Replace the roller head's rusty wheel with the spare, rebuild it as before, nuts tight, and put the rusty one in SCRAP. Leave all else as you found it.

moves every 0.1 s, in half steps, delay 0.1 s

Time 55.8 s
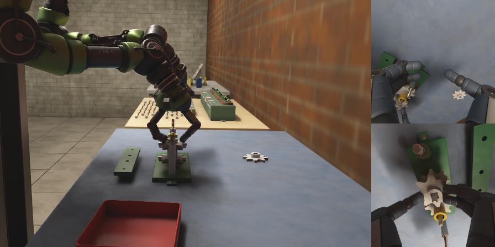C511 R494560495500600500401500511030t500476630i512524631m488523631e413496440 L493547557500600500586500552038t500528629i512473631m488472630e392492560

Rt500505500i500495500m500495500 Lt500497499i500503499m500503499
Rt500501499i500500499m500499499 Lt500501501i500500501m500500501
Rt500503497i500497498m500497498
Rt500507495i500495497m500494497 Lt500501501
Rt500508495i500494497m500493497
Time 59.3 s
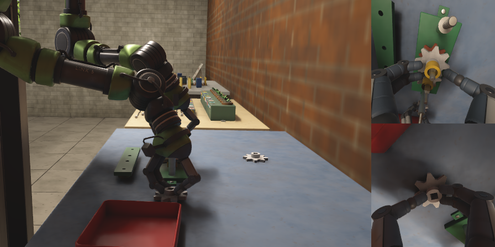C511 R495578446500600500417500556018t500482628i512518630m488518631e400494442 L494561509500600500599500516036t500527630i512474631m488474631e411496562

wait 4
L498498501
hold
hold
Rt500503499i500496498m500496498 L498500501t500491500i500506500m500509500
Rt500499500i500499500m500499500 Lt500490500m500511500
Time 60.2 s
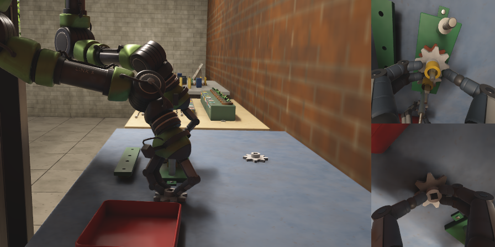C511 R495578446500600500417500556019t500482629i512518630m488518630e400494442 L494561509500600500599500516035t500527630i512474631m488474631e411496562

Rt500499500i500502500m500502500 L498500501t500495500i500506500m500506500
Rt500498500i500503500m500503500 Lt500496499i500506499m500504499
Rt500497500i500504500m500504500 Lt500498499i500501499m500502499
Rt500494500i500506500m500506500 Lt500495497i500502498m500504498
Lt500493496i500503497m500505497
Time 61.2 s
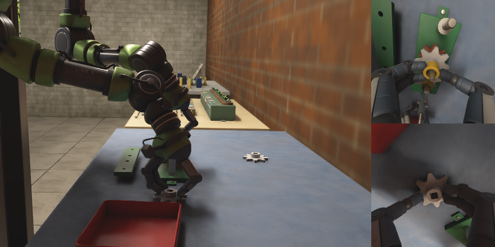C511 R495579446500600500417500556035t500474629i512526631m488526631e400494442 L494561509500600500599500516018t500517628i512481630m488482630e411496562

R498456501500496500500 L498460501
R498422504500490500500 L497438500
R499396508500484500500 L497426505500498500500
R497380515500480500500 L497426515500494500500
R497382527500478500500 L498440531500492500500
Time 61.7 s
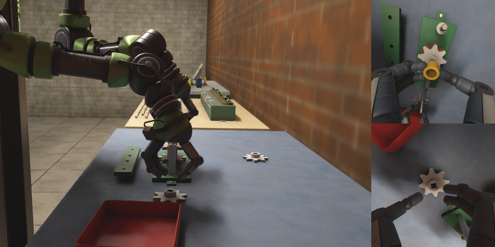C511 R495567446500600500414500552035t500473629i512526631m488526631e397493442 L494552509500600500599500516018t500517628i512481630m488482630e411495562

R497390542501478502500 L498460547500490500500
R497410561501478502500 L498478571501488502500
R498434581501478502500 L496492596501482502500
R497460603500478500500 L497496619500480500500
R496480625500476500500 L496498633500476500500
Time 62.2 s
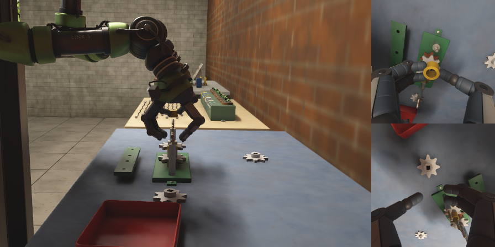C511 R495549456500600500408500538035t500473629i512526631m488526631e395492439 L494546521500600500597500524018t500517628i512481630m488482630e406495564

R497490640500474500500 L495502641500476500500
R496496649501474502500 L495506641500474500500t500494498i500506497m500507497
R496500643503474500500 L494522631502476499500t500493497i500507497m500508496
R496504630503476500500 L496544609502478499500
R497514603503480500500 L497568582502480499500
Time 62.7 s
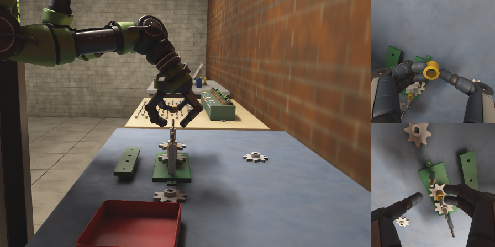C511 R494547483500600499403500522035t500473629i512526631m488526631e406494436 L493547547500600499592501540018t500517628i512481630m488483630e395493563

R496528575503484500500 L496586556502480499500
R497548545500488500500 L496596538502482499500
R497570521500492500500 L495600525502482499500
R499578508 L496600517502482499500
R498578501 L498598510500482500500
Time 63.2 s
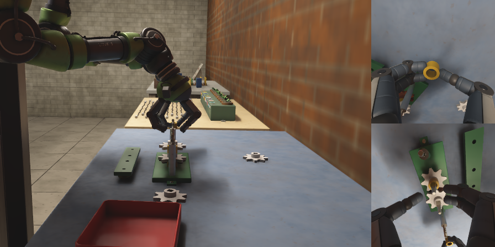C511 R494555495500600499401500513035t500473629i512526631m488526631e413495439 L493564558500600500586500551018t500517628i512481630m488483630e393493559

R497564500 L500586506500484500500
R497548500 L500566503500488500500
R497530500 L498544501
hold
hold
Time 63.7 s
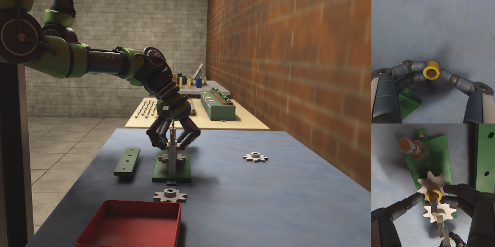C511 R494566495500600499401500513035t500473629i512526631m488526631e414496440 L493578559500600500581500558018t500517628i512481630m488483630e398494558

hold
hold
Rt500504500i500496500m500496500 Lt500495498i500506497m500506497
Rt500508500i500492500m500492500 Lt500498499i500502499m500502499
Rt500503499i500498499m500498499 Lt500501500i500499500m500499500
Rt500502500i500498500m500497500 Lt500502500i500498500m500498500
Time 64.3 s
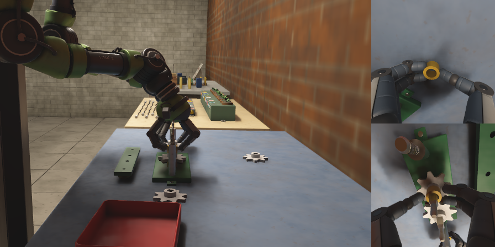C511 R494566495500600500401500513029t500477629i512523631m488523631e414496440 L493580559500600500581500559018t500517628i512481630m488483630e399494558

Rt500504500i500495500m500495500 Lt500503500i500496500m500497500
Rt500504501i500496501m500495501 Lt500504500i500495500m500496500
Rt500504500i500495500m500496500 Lt500507500i500494500m500493500
Rt500502498i500499499m500498498 Lt500506501i500497500
R499500498t500505496i500497498m500495497
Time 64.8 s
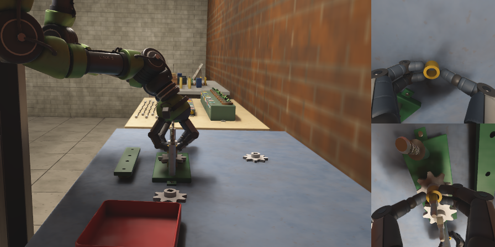C511 R494566495500600500401500513020t500481630i512518631m488518631e414496440 L493579559500600500581500559029t500523629i512475631m488478631e398494558

Rt500509495i500495497m500493496
R499496498t500508496
R499478498t500508496i500494497m500492496 L499488498
R499454498 L499472498
R497422500 L499438498500506500500
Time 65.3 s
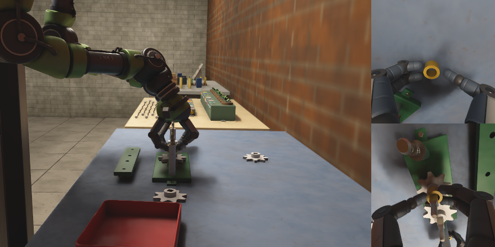C511 R494566495500600500401500513018t500483628i512517630m488518630e414496440 L493579559500600500581500559035t500526629i512474631m488474631e398494558

R499400498t500507497m500491496 L498406494500514500500
R502402490500504500500 L498384489500520500500
R509416479500506500500 L499378480500522500500
R516444460500510500500 L498384467500522500500
R525468444500512500500 L499396453500522500500
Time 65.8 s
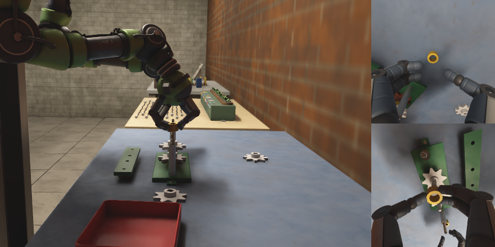C511 R495550494500600500401500514018t500483628i512517630m488518630e413495439 L493563557500600500586500552035t500526629i512474631m488474631e394493559

R537486418500516500500 L499418432500522500500
R547496396500520500500 L500442411500522500500
R556498378500522500500 L500466387500522500500
R561500368500524500500 L500484368500524500500
R563500364499524498500 L501494354498526501500
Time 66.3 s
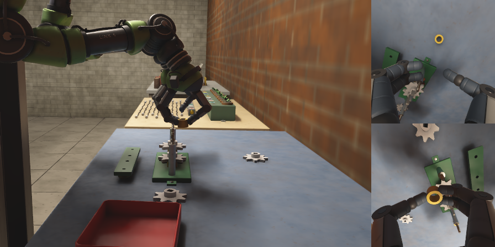C511 R502546479500600501403499524018t500483628i512517630m488518630e410495440 L493548544500600500592500539035t500527629i512474631m488474631e395493563

R561506366499524498500 L500498352498528501500
R554526379499522498500 L500502362498526501500
R546550397499522498500 L499506379498522501500
R533574424499520498500 L498520409498518501500
R522590446499518498500 L497538439498514501500
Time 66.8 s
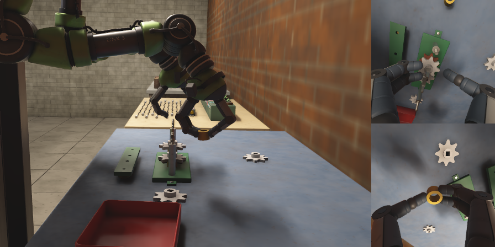C511 R514549454500600501408499539018t500483628i512517630m488518630e413496444 L494547517500600501597500522035t500527629i512474631m488474631e407495564

R514600467499518498500 L498558467
R509604479499518498500 L498572486499506498500
R505604488499518498500 L497574497
R503598492499516498500 L497568500
R499582496500512500500 L497552500
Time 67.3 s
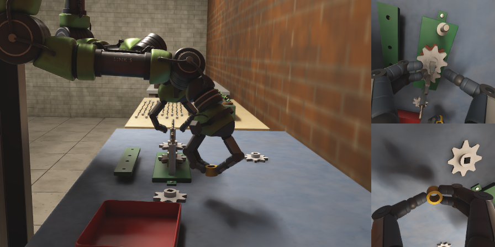C511 R517568447500600500413500550018t500483628i512517630m488518630e418496445 L494558509500600500599500516035t500527629i512474631m488474631e411495562

R499560498500510500500 L497536500
R497534500 L497520500
R497516500
hold
L498500501
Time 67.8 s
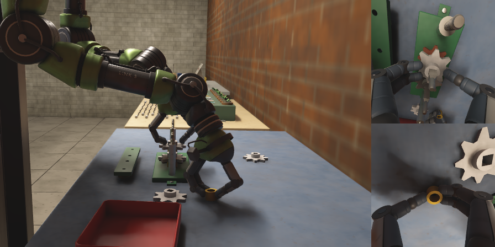C511 R517580446500600500417499556018t500483628i512517630m488518630e422496446 L494565509500600500599500516035t500527629i512474631m488474631e411496562

hold
hold
Rt500503499i500497499m500495498 Lt500492500i500508500m500508500
Rt500501500i500499500m500499500 Lt500499500i500501500m500501500
Rt500499500i500502500m500501500 Lt500495498i500504499m500504499
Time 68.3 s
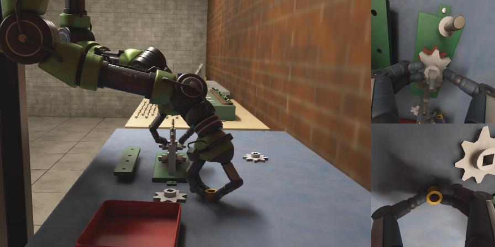C511 R517580446500600500417500556018t500482628i512517630m488518630e422496446 L494565509500600500599500516028t500523629i512477631m488477631e411496562

Rt500498499i500503500m500503500 Lt500495500i500505500m500505500
Rt500496500i500504500m500504500 Lt500496500i500505500m500505500
Rt500493500i500507500m500507500 Lt500496501i500505500m500505500
Rt500494501m500505500 Lt500499499i500501499m500501499
Lt500495497i500503498m500503498
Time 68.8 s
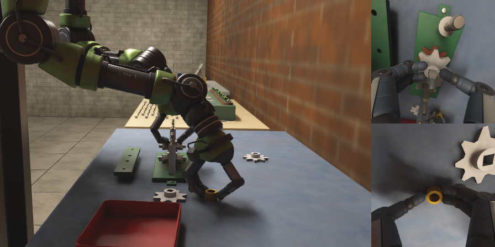C511 R517580446500600500417500556030t500476628i512523630m488524631e422496446 L494565509500600500599500516020t500519630i512482631m488481631e411496562

Rt500498501 Lt500492495i500505497m500506497
Lt500491495
R498492501 L497488500i500506498m500507497
R498482501 L497468500
R498456501500496500500 L497438500m500508497
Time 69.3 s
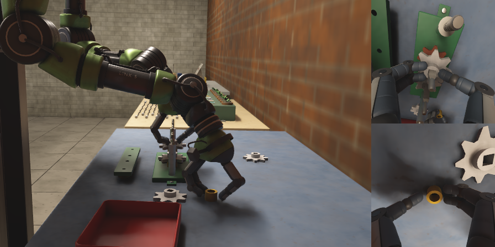C511 R517579446500600500417500556035t500473629i512525630m488526631e422496446 L494565509500600500599500516018t500517628i512482630m488481630e411496562

R497426503500490500500 L497408500i500507497
R494400505500484500500 L500398506500498500500
R491386511500482500500 L505406515500494500500
R490384519500480500500 L510430531500492500500
R485392529500480500500 L519456547500488500500
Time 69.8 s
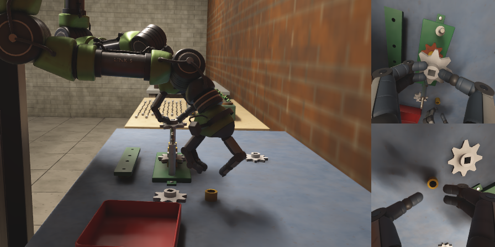C511 R517564447500600500413500549035t500473629i512525630m488526631e417496445 L494549510500600500599500517018t500517627i512482630m488482631e410495562

R480406544500480500500 L529478570500486500500
R470424560500482500500 L540490595501482502500
R460446579500482500500 L547496616500480500500
R452468597500480500500 L551498630500478500500
R445484611500478500500 L554500636502476499500
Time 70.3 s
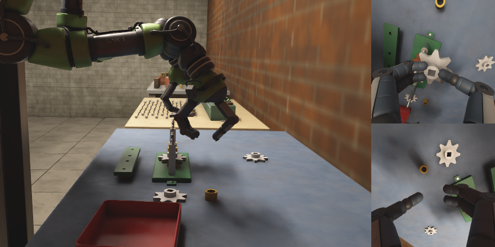C511 R512548457500600500407500538035t500473629i512525630m488526631e412496444 L501545526499600499596501527018t500517627i512482630m488482631e408495561

R438494622500476500500 L556502639502474499500
R437498626501476502500 L554514630502476499500t500493498m500508496
R437500629503476500500 L547536616502476499500
R440502620503478500500 L536562591502478499500
R447504607503480500500 L525584566502480499500
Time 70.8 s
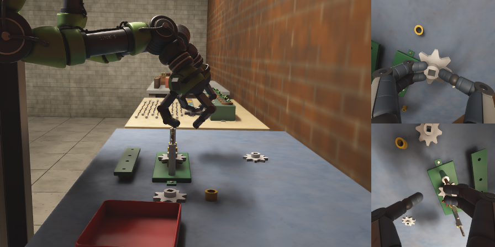C511 R501547481500600500403500523035t500473629i512525630m488526631e410495440 L512548551499600499591501542018t500517628i512482630m488482631e410496557

R457514585501484502500 L517596544502482499500
R469528559501486502500 L511602528502482499500
R479552537501490502500 L504604517502482499500
R489576518 L503602510502482499500
R494594508 L500590506502486499500
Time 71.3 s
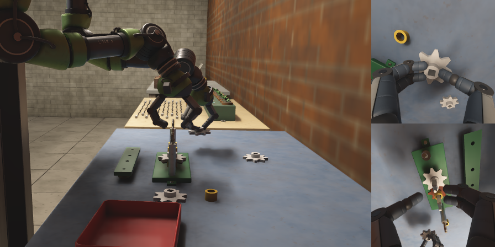C511 R494552495500600500401500513035t500473629i512525630m488526631e413495439 L515567559500600500584501554018t500517628i512482631m488482631e415496556

R497600503 L498570501500488500500
R497586500 L498546501
R497564500
R499538498
hold
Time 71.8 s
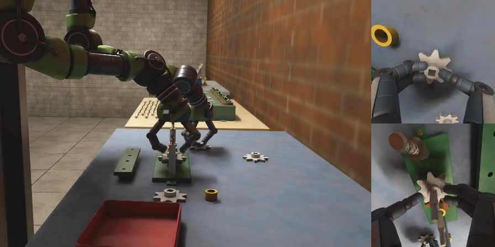C511 R494569495499600500401499512035t500473629i512525630m488526631e414496440 L515578559499600500581501559018t500518629i512482630m488482631e419496556

hold
R497502500
hold
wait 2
Rt500508500i500492500m500491500 Lt500496498i500503499m500504498
Rt500501500i500499500m500499500 Lt500500499i500501500m500501500
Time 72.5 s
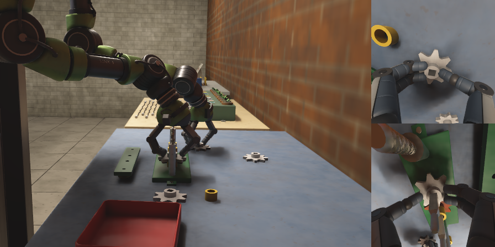C511 R494570495500600500401500512035t500474629i512525630m488526631e414496441 L515579559499600500581501559019t500518629i512482630m488482630e419496556

Rt500504498i500497499m500496498 Lt500502500i500498500m500499500
Rt500505500i500495500m500495500 Lt500503500i500497500m500497500
Rt500504500i500496500m500495500 Lt500503500i500496500m500496500
Rt500504501i500496501m500496501 Lt500507500i500494500m500493500
Rt500501500i500500501m500499500 Li500495500m500495500
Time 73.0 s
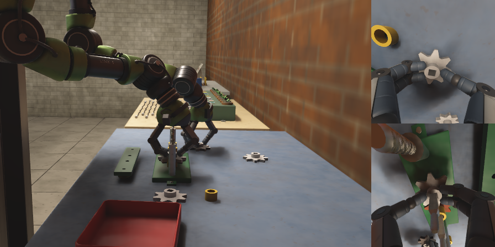C511 R494570495500600500401500512021t500480629i512519630m488519631e414496441 L515579559499600500581501559026t500522629i512479631m488478631e419496556

Rt500504498i500498499m500497498 Lt500504500
Rt500507496i500496497m500495497
Rt500508495i500494497m500494497
R499490498t500508496i500494498m500493497 L499492498
R497476500t500506497i500495498 L499482498
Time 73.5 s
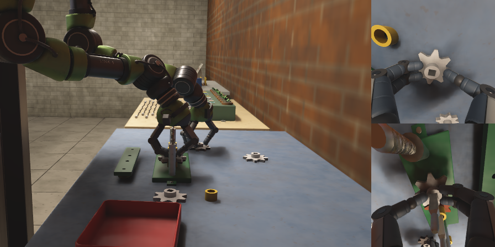C511 R494570495500600500401500512019t500482628i512518630m488518630e414496441 L515579559499600500581501559035t500527629i512475631m488474631e419496556

R497454500t500505498m500494498 L499458498
R497428500 L497428497
R497410500 L495402494500498500500
R497398500 L492386488
R495400494t500506498m500494497 L489386478
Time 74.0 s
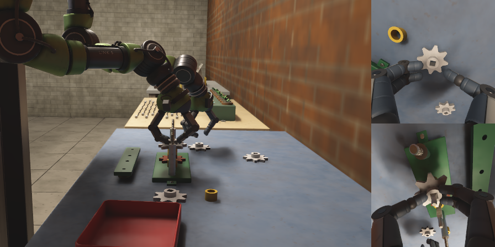C511 R494559495500600500401500512019t500482628i512518630m488518631e413495439 L515568559500600500580500559035t500527629i512475631m488474631e417496556

R491412484500504500500t500507497i500494498m500493497 L485394468
R484434469500508500500t500508496i500493497m500492496 L478410453
R475460453500512500500 L472428437500498500500
R463480429500514500500 L464450418
R450490406499518498500 L455472402
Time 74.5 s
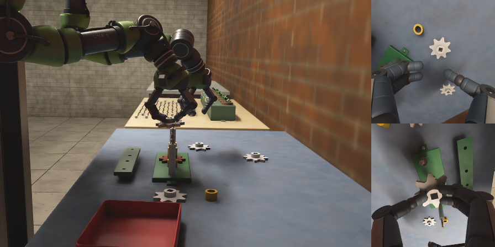C511 R492546492500600501401500515018t500482628i512518630m488518631e410495437 L513551553500600500580500560035t500527629i512475631m488474631e413496557

R439496383499520498500 L450486387
R434498372499522498500 L445494378500498500500
R431500364500524500500 L443496372
R429500363498524501500 L442500371
R432512372498524501500 L447502380498498501500
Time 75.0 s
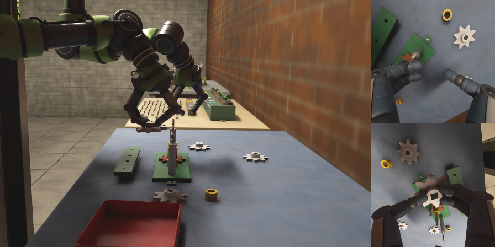C511 R481545468500600501405500530018t500482628i512518630m488518631e393490428 L502547529500600500579499561035t500527629i512475631m488474631e412496559

R440534388497522500500 L453504393
R450560411499520498500 L462514416
R465582435499520498500 L473528441
R475596456500518500500 L484554466
R484604472500518500500 L491582484
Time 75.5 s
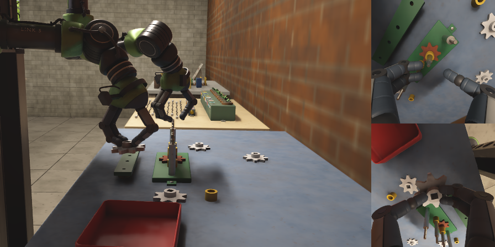C511 R471552449500600500409500542018t500483628i512518630m488518631e374483431 L495549512500600500579500562035t500527629i512475631m488474631e416496557

R490606482498518501500 L495600494
R494604490499518498500 L499604498
R496592493499514498500t500507497i500493496 L498590501
R497572497499512498500 L498566501
R497548500 L498540501
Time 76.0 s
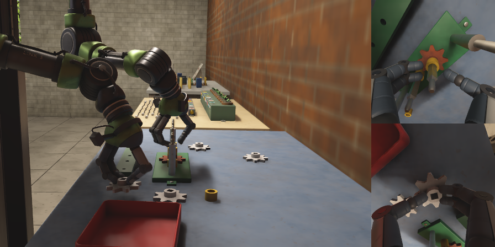C511 R469574445500600500415500553018t500482628i512518630m488518631e376485434 L494567509499600500579500562035t500527629i512475631m488474631e418496556

R497526500 L498520501
hold
hold
hold
hold
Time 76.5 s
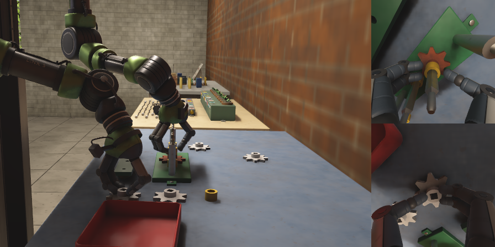C511 R469578445500600500417500555019t500482629i512518630m488518630e379486434 L494571509500600500579500562035t500527629i512475631m488474631e418496556

Rt500504498i500496498m500496498 Lt500492500i500505500m500509500
Rt500501500i500499500m500499500 Lt500490500m500510500
Rt500499500i500502500m500502500 Lt500495500i500505500m500505500
Rt500498500i500503500m500503500 Lt500496500i500505500m500504500
Rt500496500i500504500m500504500 Lt500500501i500505500m500501500
Rt500493500i500506500m500506500 Lt500498499i500501499m500502499
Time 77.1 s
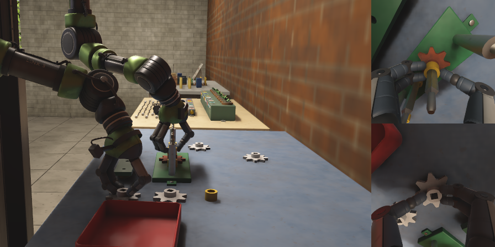C511 R469579445500600500417500555022t500480629i512519630m488519630e379486434 L494571509500600500579500562021t500519629i512480631m488482631e418496556

Lt500495497i500502498m500504498
Lt500491495i500505497m500506497
Lt500491495i500506497m500507497
Lt500493497i500506498
R498492501i500501500 L498492501t500495498i500505498m500505498
